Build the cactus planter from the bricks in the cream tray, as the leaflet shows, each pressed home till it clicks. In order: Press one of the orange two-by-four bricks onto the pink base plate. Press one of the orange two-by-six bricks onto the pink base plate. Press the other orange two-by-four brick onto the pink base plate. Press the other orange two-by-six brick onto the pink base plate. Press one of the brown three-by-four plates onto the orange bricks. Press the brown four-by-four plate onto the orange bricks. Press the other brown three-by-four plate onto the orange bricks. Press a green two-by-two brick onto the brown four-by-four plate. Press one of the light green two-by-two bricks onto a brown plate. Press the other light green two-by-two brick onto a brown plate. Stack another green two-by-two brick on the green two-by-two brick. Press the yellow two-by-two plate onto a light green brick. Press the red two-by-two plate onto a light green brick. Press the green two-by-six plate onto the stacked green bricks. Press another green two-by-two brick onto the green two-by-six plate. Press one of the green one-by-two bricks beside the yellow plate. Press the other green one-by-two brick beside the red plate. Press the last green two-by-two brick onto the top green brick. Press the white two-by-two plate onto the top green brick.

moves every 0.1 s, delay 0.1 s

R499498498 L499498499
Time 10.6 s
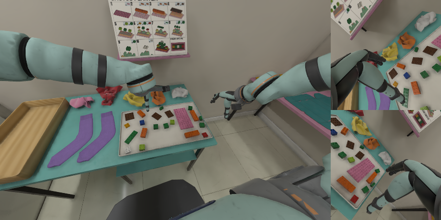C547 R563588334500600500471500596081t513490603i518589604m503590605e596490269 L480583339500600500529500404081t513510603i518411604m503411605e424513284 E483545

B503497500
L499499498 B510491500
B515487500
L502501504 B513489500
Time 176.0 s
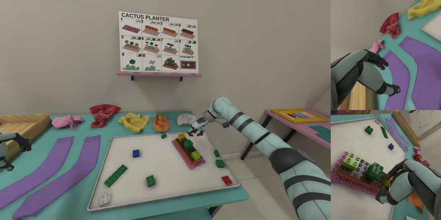C530 R548602356501600501400501493009t515524590i514556592m505536562e602569295 L394578302500600500532500405053t513494604i518428606m503428605e375522211 E485518

R530507454499520501500
R530512455498520501500
R530516456498520500500
R527517460499517500500
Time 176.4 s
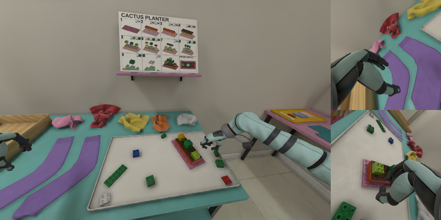C530 R561605336500600501403500523008t514525590i514555592m505536562e624563272 L394578303500600500532500405053t513494604i518428606m503428605e375522211 E485518

R522515465499514500500e515468462 Le501499503
R518513471499512500500e510486469
R514510478499509500500e508503475
R510505485499506500500
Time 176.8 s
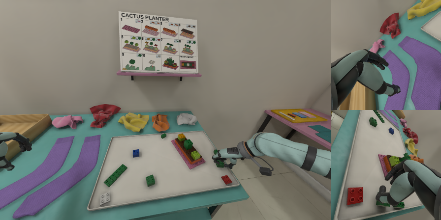C530 R571612322500600501411500545008t514525590i514555592m505536562e632551254 L394578303500600500532500405053t513494604i518428606m503428605e375522211 E485518

hold
hold
R500499499
hold
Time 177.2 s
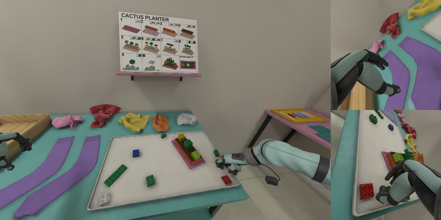C530 R573614318500600500413500550008t514525590i514555592m505536562e634553249 L394578303500600500532500405053t513494604i518428606m503428605e375521211 E485518

R501502496
R500510490501500500500
R500514489
R500513493
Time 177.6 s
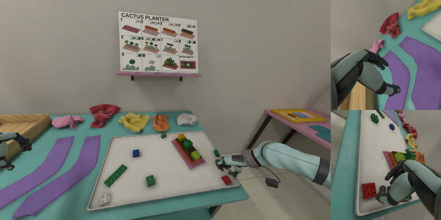C530 R573616317500600500413500550008t514525590i514555592m505536562e634554248 L394578303500600500532500405053t513494604i518428606m503428605e375521211 E485518

R500509498
R500507499
R500506499
R500504499
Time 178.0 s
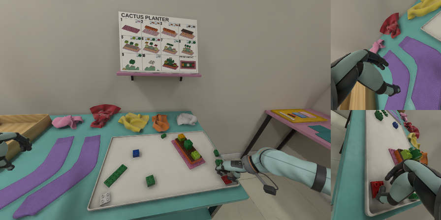C530 R573621315500600500413500550008t514525590i514555592m505536562e634556248 L394578303500600500532500405053t513494604i518428606m503428605e375521211 E485518

R501503498
hold
hold
hold
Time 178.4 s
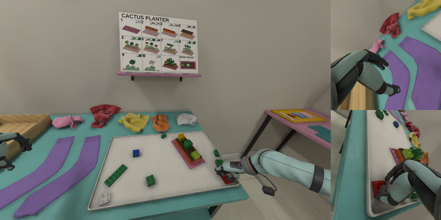C530 R573622316501600501413500550008t514525589i514555592m505536562e634557249 L394578303500600500532500405053t513494604i518428606m503428605e376522212 E485518

Rt501502502i501495500
hold
Ri501494500
Rt500502501i500494499
Ri500494500
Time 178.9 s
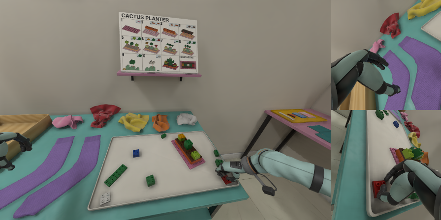C530 R573622316501600500413500550003t514528589i515550592m505536562e634557249 L394578303500600500532500405053t513494604i518428606m503428605e376522212 E485518

Ri500499500
Rt500502501
Rt501503501
Rt501500500i501497499
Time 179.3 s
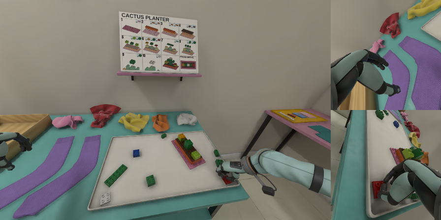C530 R573622316501600500413500550000t514529590i515548592m505536562e634557248 L394578303500600500532500405053t513494604i518428606m503428605e376521212 E485518

Rt501501499i501494498m500500498
Rm500500497
hold
R501500498i501496498m500500497
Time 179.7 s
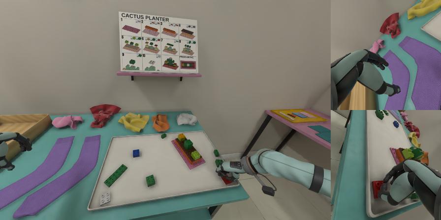C530 R573622316500600500413500550000t514529589i516547592m505537561e634557248 L394578303500600500532500405053t513494604i518428606m503428605e376521212 E485518

R502499498
R501497498
R501495498
R501492499t500504499i500496498m500500499
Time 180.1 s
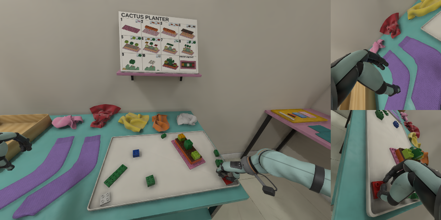C530 R573622315500600501413500550000t515529590i516546592m505537558e634557248 L394578303500600500532500405053t513494604i518428606m503428605e375521211 E485518

R500490499t500505498i500495498m500500498
R499490499
R499490499t501507497i501494497m500500498
R496488501500499500500
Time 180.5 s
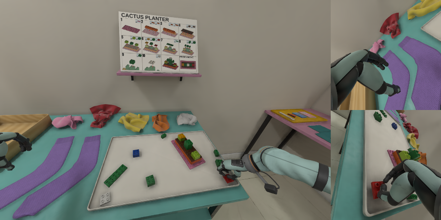C530 R573619315500600500413500550000t514529590i516546592m505537556e634555248 L394578303500600500532500405053t513494604i518428606m503428605e375521211 E485518

R489481507500498500500t501508497i501493496m500500498
R480477513500497500500
R474477518500496500500
R471478521500495501500m500501499e489506532 Le500500501
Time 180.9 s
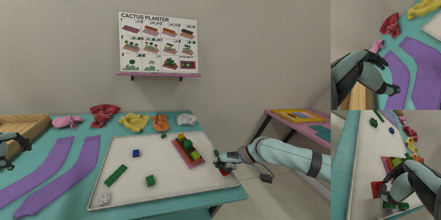C530 R567611320501600500412500547000t514529591i515546592m505537554e632550253 L394578303500600500532500405053t513494604i518428606m503428605e375522212 E485518

R467480523500494501500e488534534 Le500500501
R463485525500494501500e483541539
R462491525501494500500e476536542
R464497523501494500500
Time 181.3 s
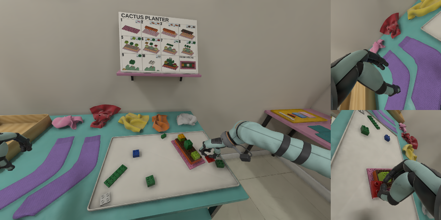C530 R552605331500600499408500539000t515529591i515546592m505538553e626559269 L394578303500600500532500405053t513494604i518428606m503428605e375522211 E485518

R473502517501496500500
R484504510501498500500
R493502504
hold
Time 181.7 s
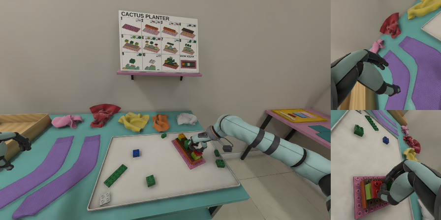C530 R542606337501600499406501534000t515529591i515546592m505538553e618567280 L394578302500600500532500405053t513494604i518428606m503428605e376522211 E485518

R501499499501500501500
hold
hold
hold
hold
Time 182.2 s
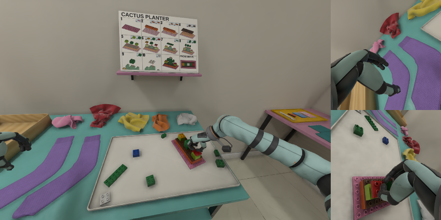C530 R542606337500600500406500534000t515529591i515546592m505538553e617568281 L394578303500600500532500405053t513494604i518428606m503428605e375522211 E485518

hold
hold
R501498500
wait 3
R500500499499499501500
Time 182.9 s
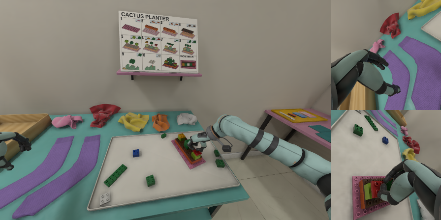C530 R542606338500600500406500534000t515529591i515546592m505538553e617568281 L394578302500600500532500405053t513494604i518428606m503428605e375522211 E485518

R499501499499497502500
R499501500498496502500
R500501500498497502500
R500502500498497502500
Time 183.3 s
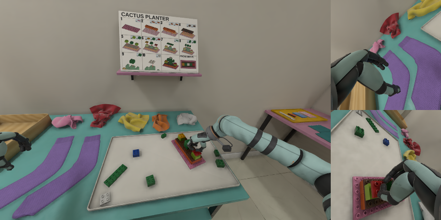C530 R542606338498600498405498530000t515529591i515546592m505538553e616569281 L394578303500600500532500405053t513494604i518428606m503428605e375522211 E485518

R500501499499497503500
R500500499499498502500
R500501499
hold
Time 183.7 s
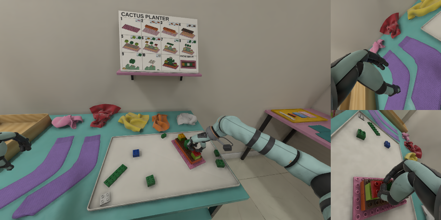C530 R542607338494600496404496527000t515529591i515546592m505538553e616571282 L394578302500600500532500405053t513494604i518428606m503428605e375522211 E485518

R501500498
R501499499t500508495m500500499
R500500500
hold
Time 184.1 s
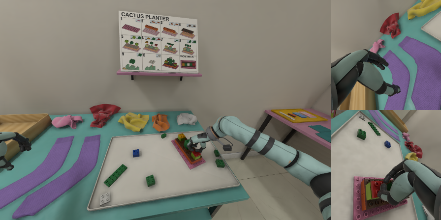C530 R542608338494600496404496527000t514529591i515546592m505538553e616571282 L394578303500600500532500405053t513494604i518428606m503428605e376522211 E485518

R499500499
R499500498
R500500498
R500501498
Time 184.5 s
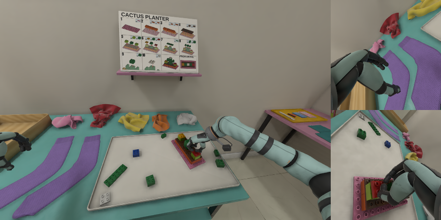C530 R542608338495600496404496527000t514529590i515546592m505538552e615571282 L394578303500600500532500405053t513494604i518428606m503428605e375522211 E485518

R500503499
R501506499
R501508499
R500507499
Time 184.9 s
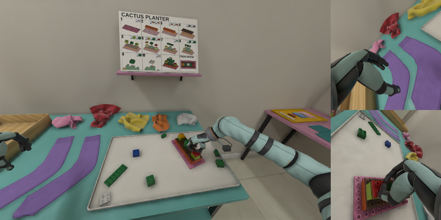C530 R542609338494600496404496527000t514529590i515546592m505538552e616572282 L394578303500600500532500405053t513494604i518428606m503428605e375522211 E485518

hold
hold
R501502499t501504499i501496499
R501498499t500501500i500500501
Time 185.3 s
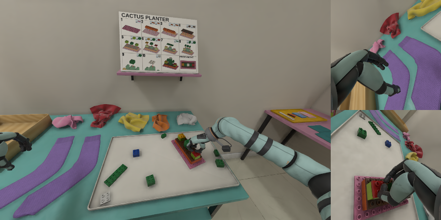C530 R542609338495600496404496527000t514529589i516546591m505538552e615572283 L394578303500600500532500405053t513494604i518428606m503428605e375522212 E485518

R501495499t500499500i500501500
R501493499501500500500t500498500i500502500
R502492497503500497500t500497500i500503500
R504492496505500495500i499505500m500499504
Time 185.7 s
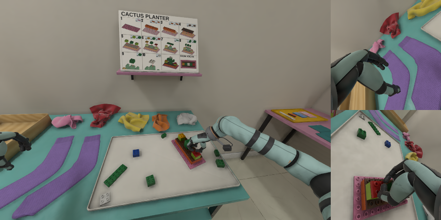C530 R542608338495600496404496527001t514528589i516547592m505538552e616571281 L394578302500600500532500405053t513494604i518428606m503428605e375522211 E485518

R507495496503500496500t500500501m500500505
R508500496t500500501m500501506
R506504498m500500505
R503506499m500500504
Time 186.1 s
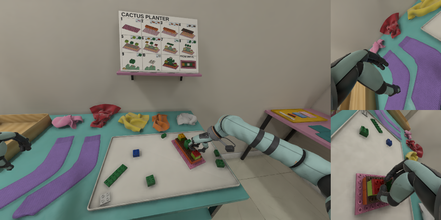C530 R545607337500600500404500526005t514527590i515552592m505537557e618568280 L394578303500600500532500405053t513494604i518428606m503428605e375522211 E485518

R501507499m500500502
R500507499m500500502
R500508499
R501509499t501500501
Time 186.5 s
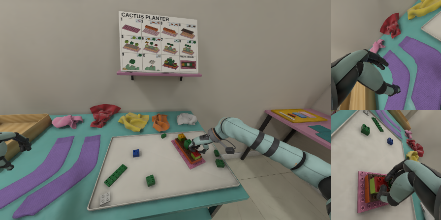C530 R545609337500600500404500526005t514527590i515551590m506537561e618570280 L394578303500600500532500405053t513494604i518428606m503428605e376522211 E485518

Rt501501500i500500501
Rt501504499i500497500m500500499
Rt501508498i501494498m500500497
Rt501509497i501492498
